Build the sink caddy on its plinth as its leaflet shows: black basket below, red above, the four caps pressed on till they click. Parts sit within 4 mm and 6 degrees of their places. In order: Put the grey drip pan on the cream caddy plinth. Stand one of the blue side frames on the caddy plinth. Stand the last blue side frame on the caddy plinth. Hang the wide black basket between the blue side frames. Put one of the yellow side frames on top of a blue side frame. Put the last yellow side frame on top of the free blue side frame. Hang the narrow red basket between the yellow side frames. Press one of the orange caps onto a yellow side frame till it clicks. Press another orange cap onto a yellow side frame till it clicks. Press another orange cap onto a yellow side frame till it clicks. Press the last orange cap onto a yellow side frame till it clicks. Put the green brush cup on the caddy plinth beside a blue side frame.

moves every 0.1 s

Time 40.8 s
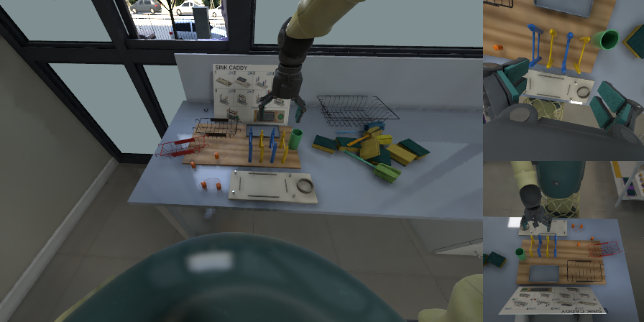C549 R533581374500600500599500485112e560453281

hold
R500502503500497500500
R499505508500491500500
R498508514500487500500
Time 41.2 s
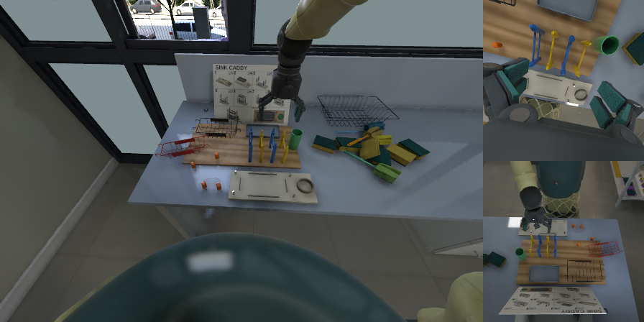C549 R533583377500600500600500494112e562455283

R498509517500484500500
R498509517500482500500
R498510518500482500500
R498511518500482500500
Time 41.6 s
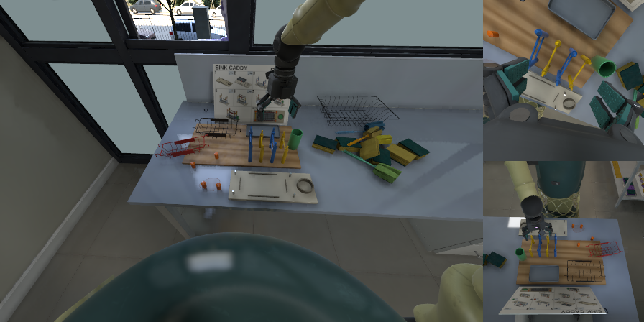C549 R532587385501600500598499521112e567460292

R497510518501482501500
R498510517501483501500
R498510518501483500500
R497510518500482500500
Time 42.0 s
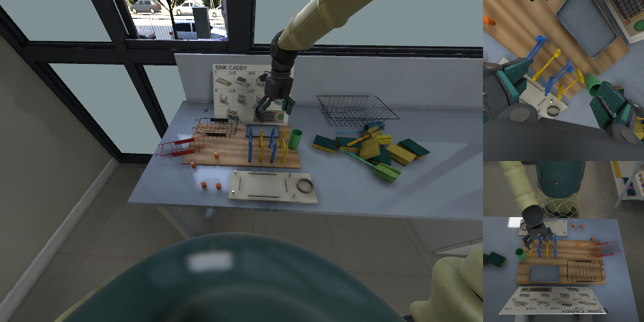C549 R531592393500600500589500547112e572466301

R497510518500482500500
R498510517501483500500
R498510517501483500500
R498509518500482500500
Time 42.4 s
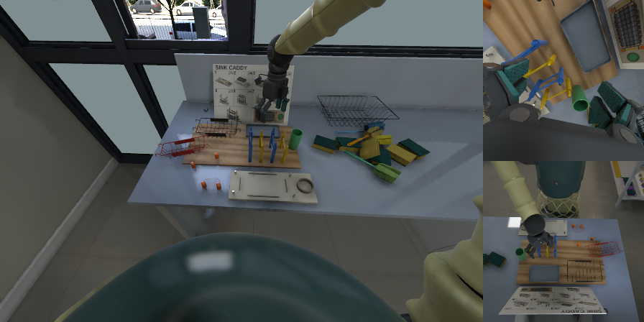C549 R530596400500600500573500569112e576473309

R498510518500482500500
R498511518500483500500
R497511517501483500500e511520518
R498511517501482500500e511520517
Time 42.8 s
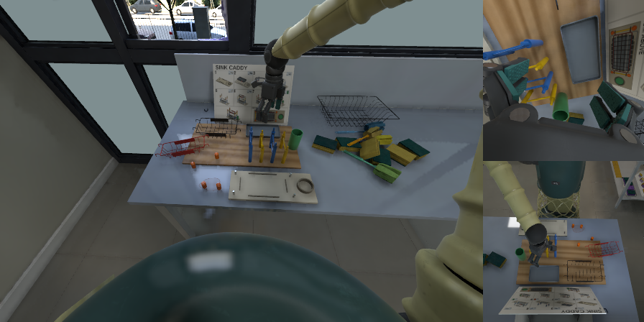C549 R529601408500600500551500586112e580481318

R499512518500482501500
R498513518500483501500
R497514517501483500500
R497514516501483500500
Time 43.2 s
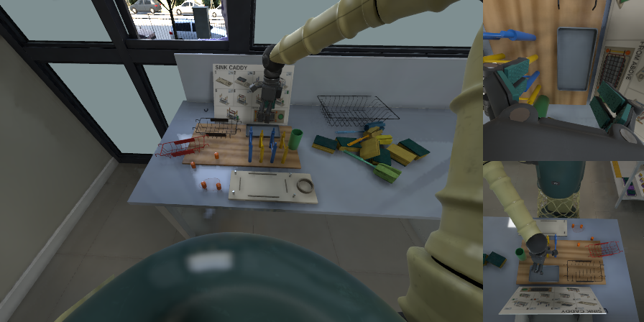C549 R528606416500600500526500596112e583490325

R498516515500485500500
R499520514500486500500
R498524513501487500500
R499524509501491500500
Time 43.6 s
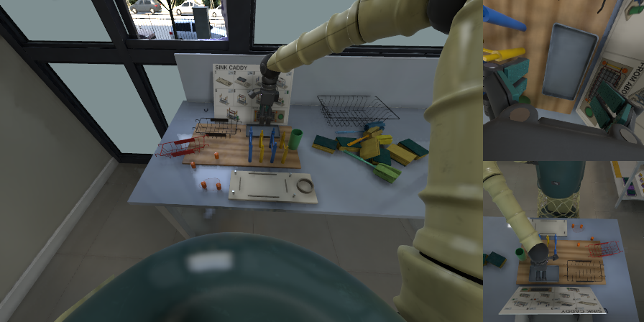C549 R527616422500600500506500600112e583500332

R499521504501496500500
R499513501
R500505500500500500500
hold
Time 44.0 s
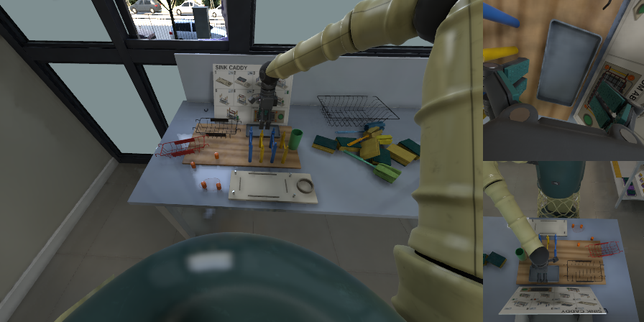C549 R527621423500600500504500600112e583503335

hold
hold
R500507500
R500516500
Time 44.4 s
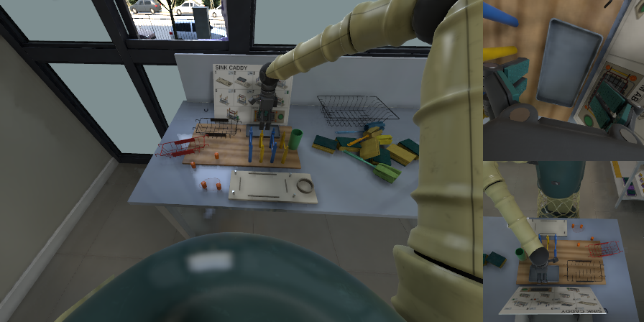C549 R527623423500600500504500600112e583504335

R500524501
R500526500e501515509
R500523499
R501518500
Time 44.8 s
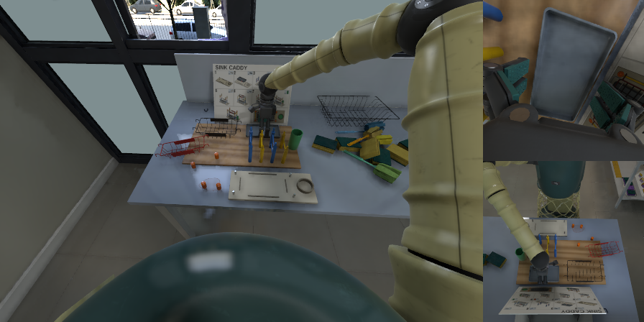C549 R527633423500600500504500600112e582510338

R500510500
hold
hold
R500499500500499500476
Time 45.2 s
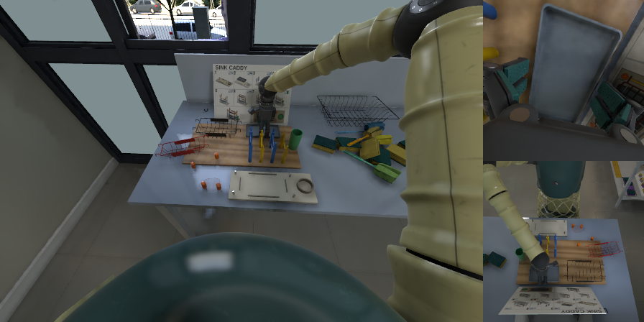C549 R527635423500600500504500600112e582511339

hold
hold
hold
hold
hold
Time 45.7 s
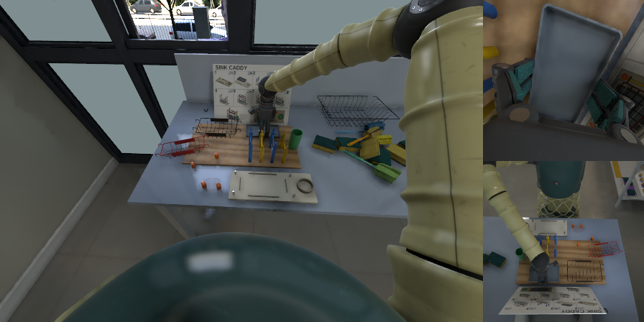C549 R527635423500600500503500600099e582511339

R500491499
R500481498
R499467494
R498459489
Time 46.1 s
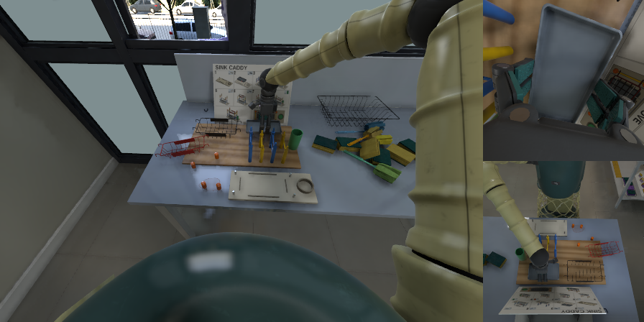C549 R527625421500600500503500600099e583506336

R499462489
R499470491
R499470490e506483486
R499465486e507480483
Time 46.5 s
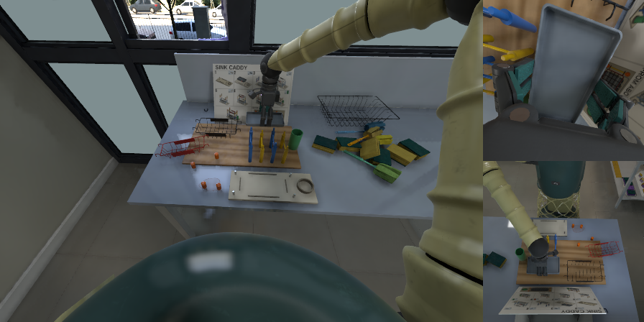C549 R527610416500600500503500600099e585496329

R499470483e506481483
R498481481e505484485
R497491472e506483483
R497496460e507480479
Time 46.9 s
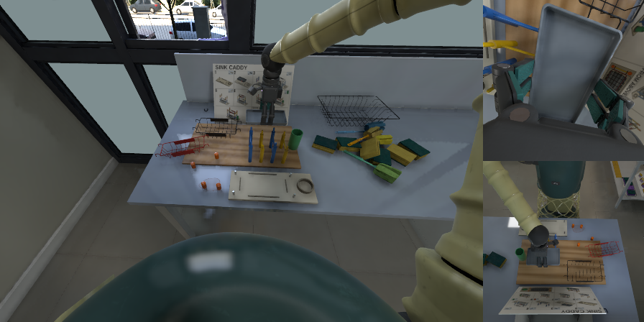C549 R526603405500600500503500600099e588488321

R496497450e508477475
R495498446e507477474
R495499445e506477473
R496499445e505479473
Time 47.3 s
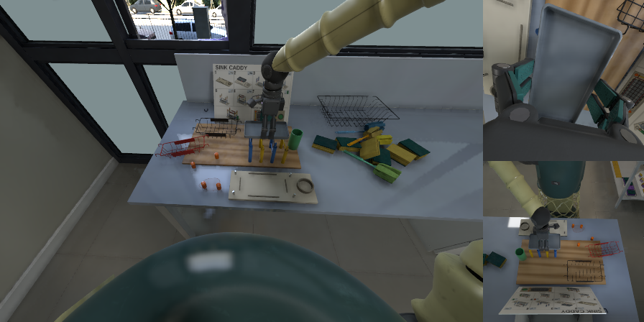C549 R524602382500600501503499600099e591478310

R496499445e504480473
R495500445e502481474
R495500448e501482475
R496501452e500485477
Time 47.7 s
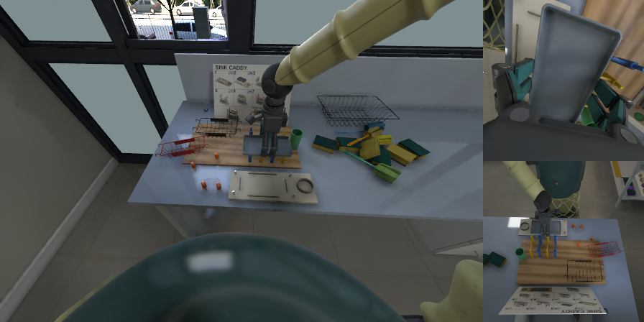C549 R523603359500600501503499600099e591468298

R497504463e499490485
R498510474e497495494
R498521479e491499504
R498530480e485502510
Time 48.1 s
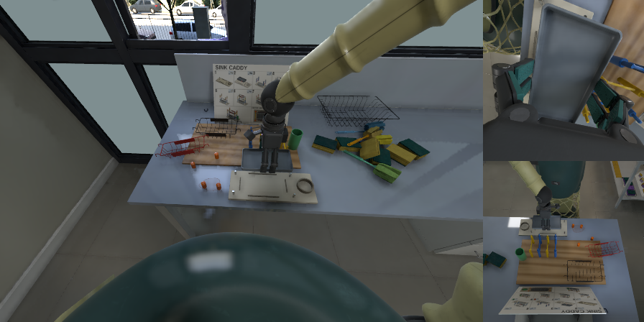C549 R522609347500600500503500600099e589465294

R498529484e483502512
R498525488e484503511
R499530487e479504514
R499536486e472506518
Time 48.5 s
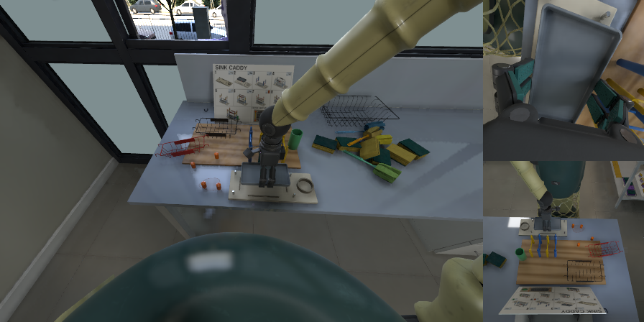C549 R522623341500600500503500600099e580467300

R499531490e473506517
R499521496e480505513
R500510498e491503507
Re497501501
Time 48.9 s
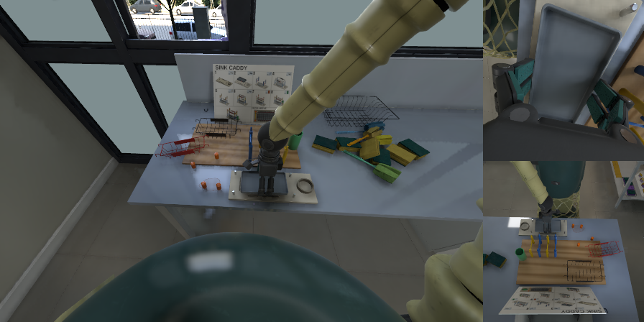C549 R522631339500600500503500600099e571469306

hold
hold
R500500500500501500500
hold
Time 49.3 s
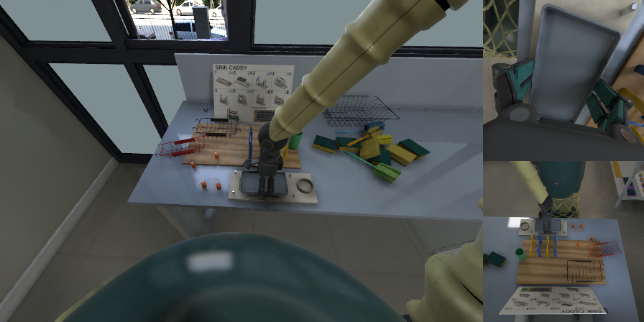C549 R522631339500600500504500600099e571469306

hold
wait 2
R499501500499500501500
R498502500498500502500
R499502500497500502500
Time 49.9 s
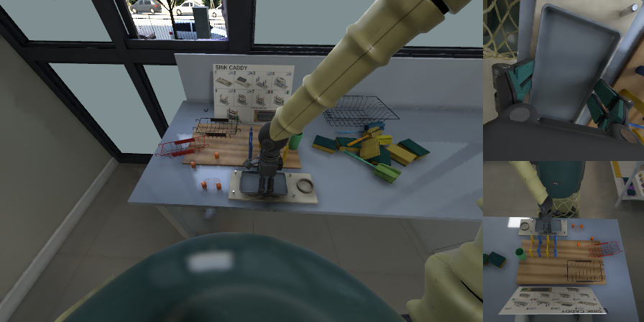C549 R521632339499600498504502600099e573471307

R499501500
R499502500
R500503500
R501503502
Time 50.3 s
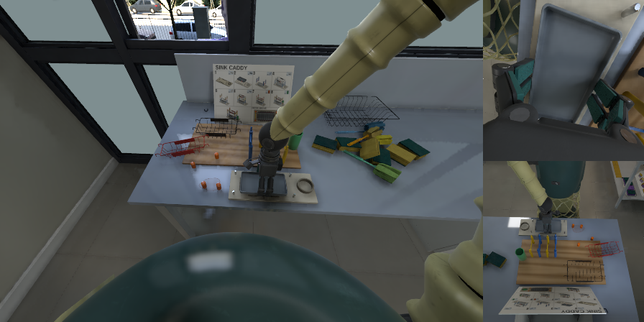C549 R521633339498600497504504600099e575472309

R502503502502500499500
R501503501503500498500
R500503500503500498500
R499504499
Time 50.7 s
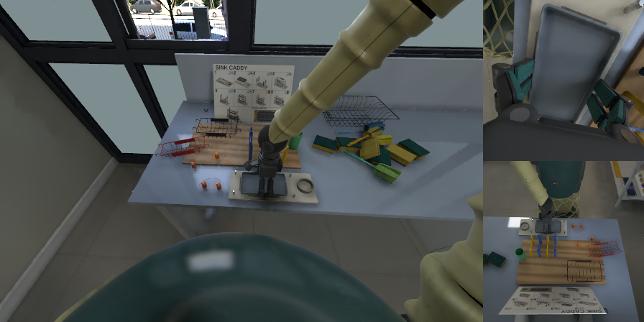C549 R522634339500600500504500600100e569471308

R500500500500500500500
hold
hold
hold
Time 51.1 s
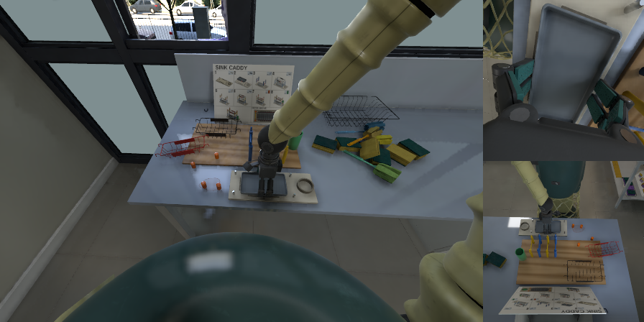C549 R522634339500600500504500600099e569471308

hold
hold
R500500500500500500514
hold
hold
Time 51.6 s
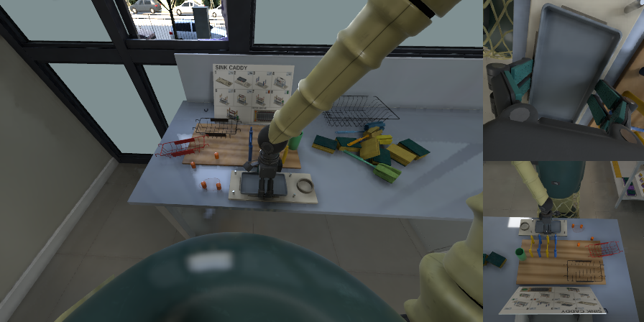C549 R522634339500600500504500600110e569471308

hold
hold
hold
R500491500
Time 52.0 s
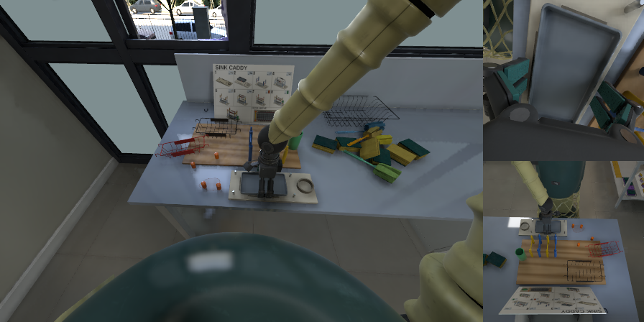C549 R522634339500600500504500600112e569471308

R500481501500501500500
R501468504500505500500
R503461508500509500460
R503465511500511500460
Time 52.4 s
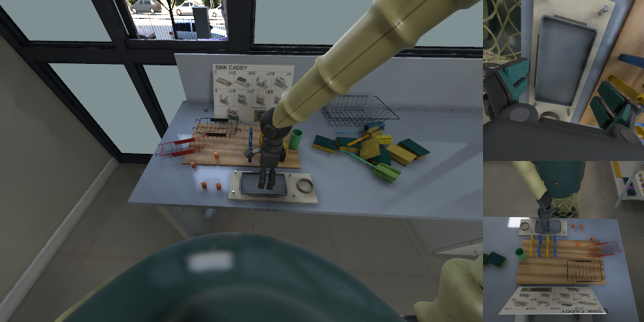C549 R522622341500600500511500599112e577466299

R503473511500512500460
R503475513499513500460
R504472515500515500460
R504476515500516499468
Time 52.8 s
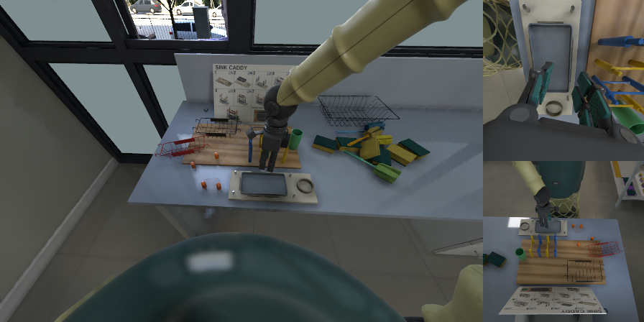C549 R524609346499600500531500595046e582462291

R504483514500515499500
R504488516500516500500
R505491517500518500500
R505493518500518500500e493499501
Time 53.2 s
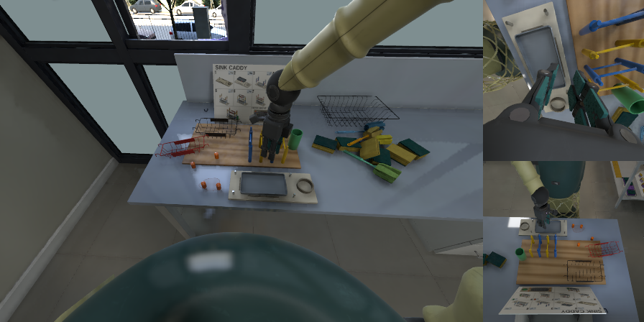C549 R526603354500600500556500583030e579460288

R505494518500518500500
R506495518500518500500
R506496518500519499500
R505498517500519499500
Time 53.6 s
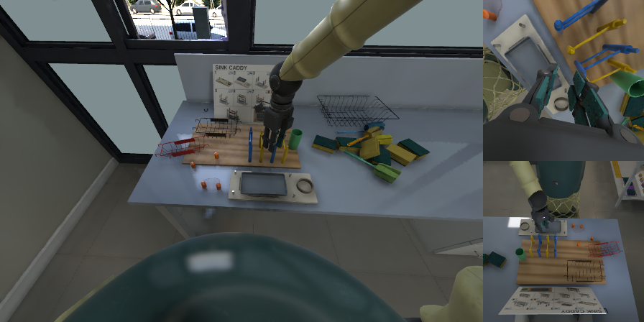C549 R528601362500600500577500563030e575459289

R504499518500519500500
R505499518500519500500
R506499518500518500500
R505500518501518500500
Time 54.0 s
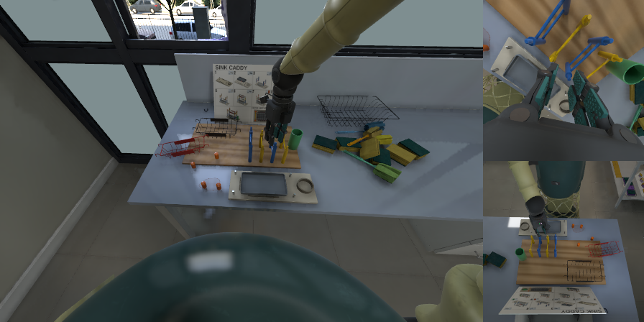C549 R530600369500600500591500542030e570460292

R505501518501519499500
R506501518500519499500
R505502517500519500500
R506507517500518500500
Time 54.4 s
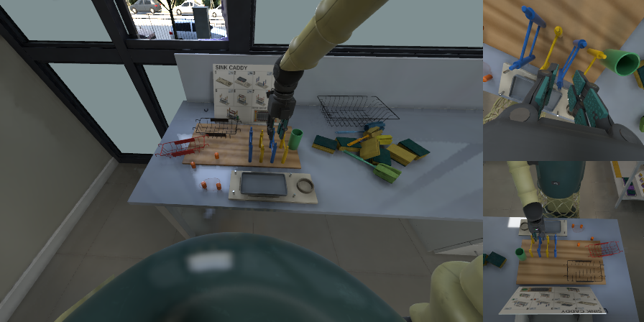C549 R533601378500600500599500510030e563461295

R505512516500517500500
R503516511500511500500
R501517505501505500500
R501510501
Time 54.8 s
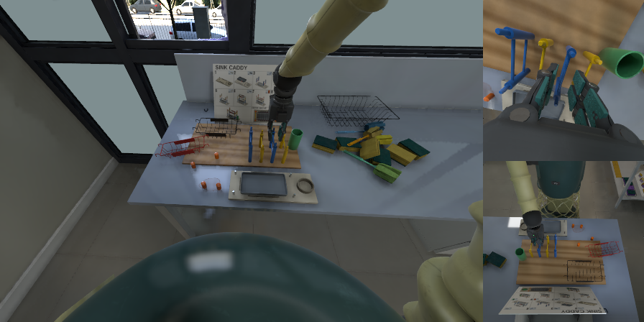C549 R534608382500600500600500496030e558465301

hold
hold
hold
hold
R499508500
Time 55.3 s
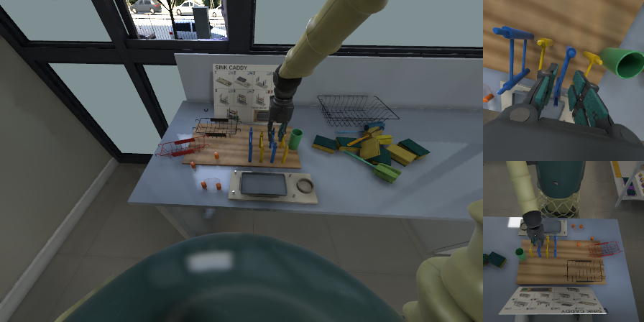C549 R534608382500600500600500496030e558465301

R499516499e500507511
R499519500e499509512
R500517500e498508510
R500510499e498505506
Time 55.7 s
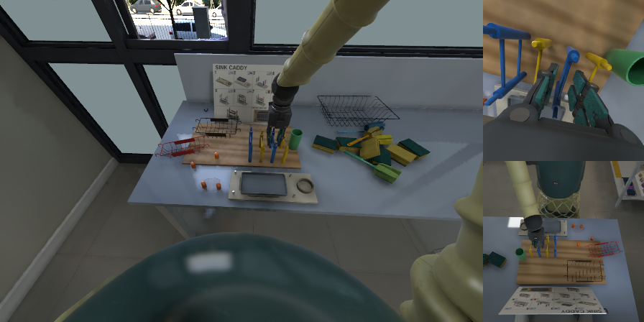C549 R534616382500600500600500496030e558468306

Re499501502
hold
R499500500500500499470
hold
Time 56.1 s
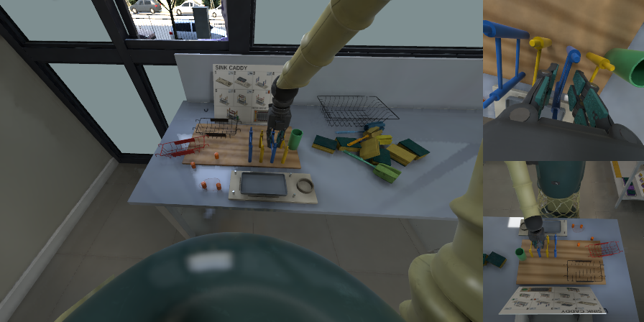C549 R534617382500600500600500496029e557468306

hold
hold
hold
hold
hold
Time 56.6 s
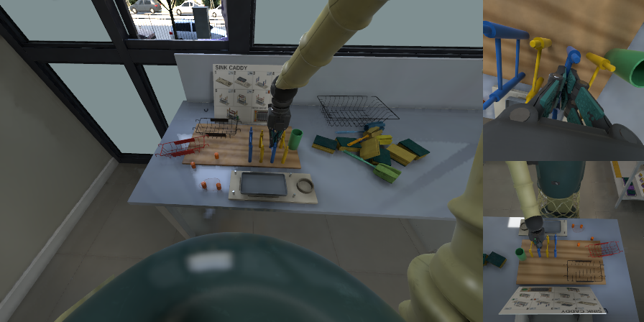C549 R534617382501600500600499496004e556468306

hold
R500491500
R501481498
R503468491
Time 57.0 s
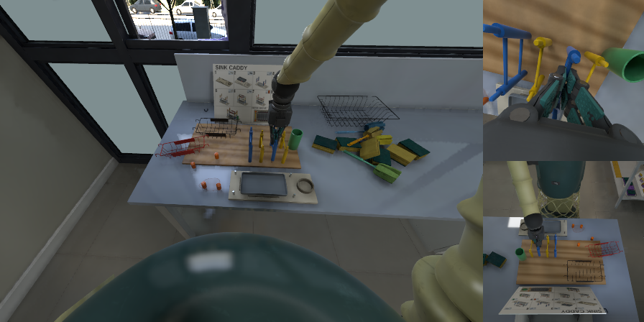C549 R534611381501600500600499496004e557467303

R505460485
R506464483
R506472483
R506476481
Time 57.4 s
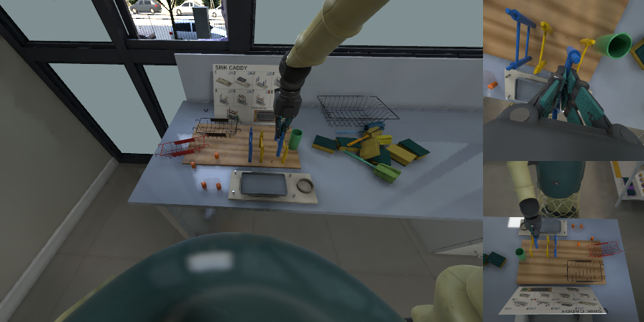C549 R537597374501600501600499496004e560458290

R508475476e515486469
R511476469e516485465
R512482466e513486464
R510491469e509490472
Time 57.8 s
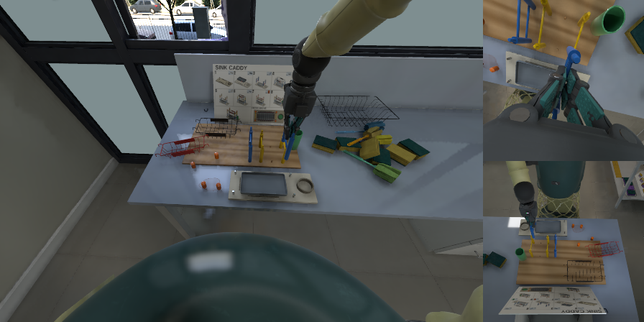C549 R542588361500600501600500496004e566451275

R509500473499500500500e506493481
R510512471e505495486
R512520466e505497489
R510521471e503499494
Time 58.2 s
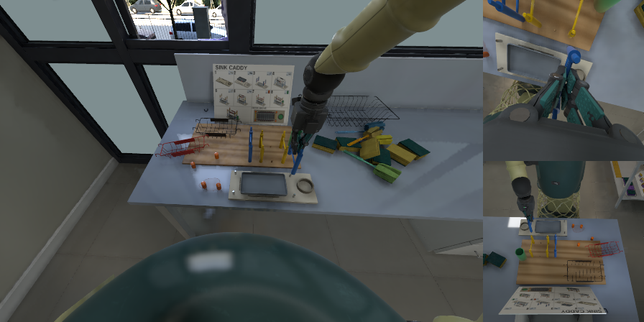C549 R547594347500600500600500496004e569449268

R507520479e500500501
R506525482e498502507
R506528482
R505525485
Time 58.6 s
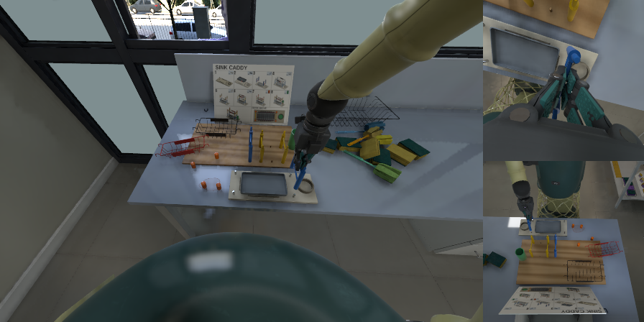C549 R550605339500600500600500496004e569450270

R502519491
R500510496
hold
hold
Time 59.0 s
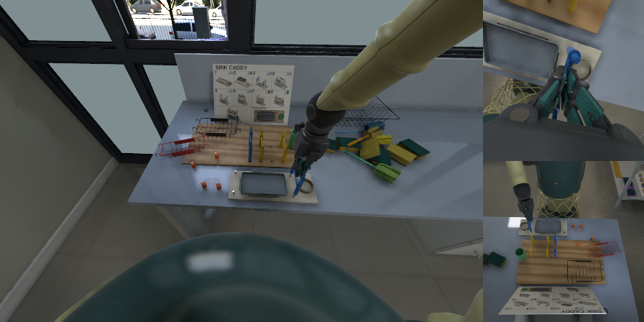C549 R550609338500600500600500496004e567451274

hold
hold
hold
R500500500500500501500
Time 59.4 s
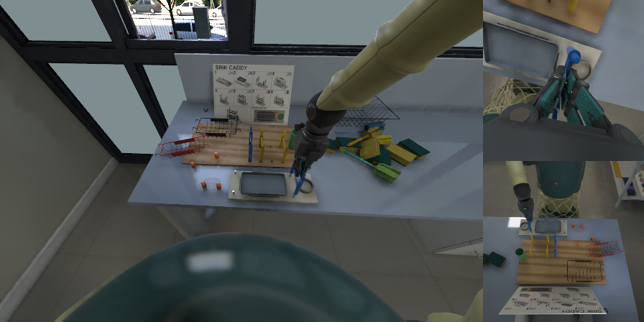C549 R550609338500600500600500496004e568451273

R500502500
R500504500500500501500
R499505500
R500505500
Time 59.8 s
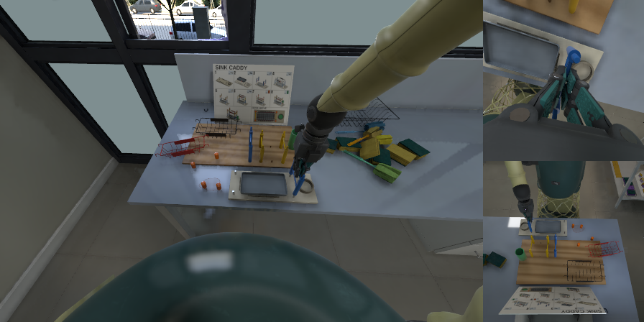C549 R550610338499600500600501496004e569452275

R500505500
R500505500
R500505500
R500505500
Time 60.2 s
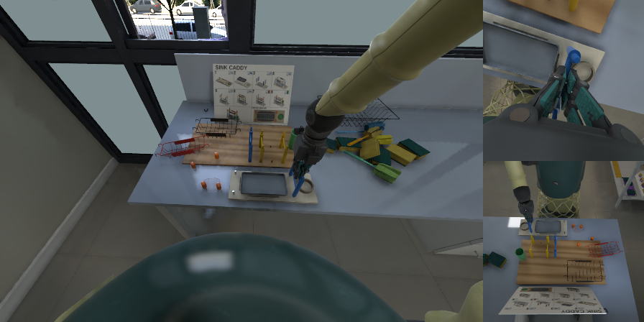C549 R550613338499600500600501496004e568453277

R500505500
R500506500
R500506500
R500505500
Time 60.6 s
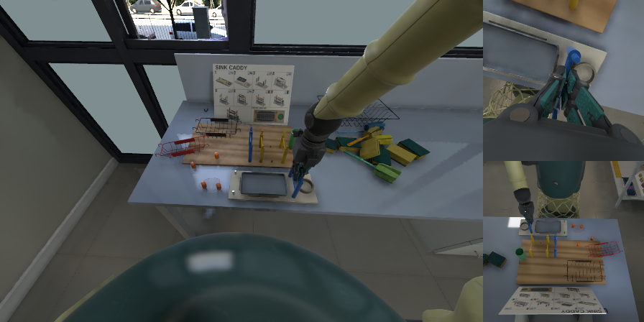C549 R550616338499600500600501496004e568454280

R499505500
R500500500
hold
hold
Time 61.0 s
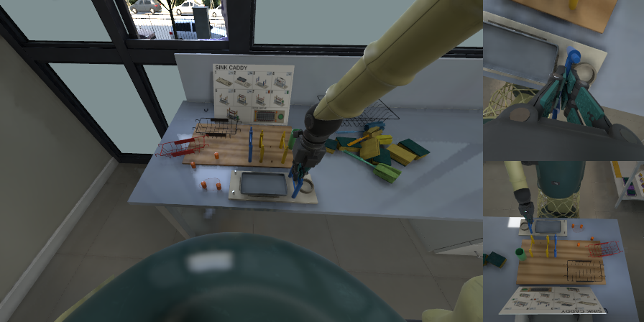C549 R550616338499600500600501496004e568454280

hold
hold
hold
R500500500500500500524
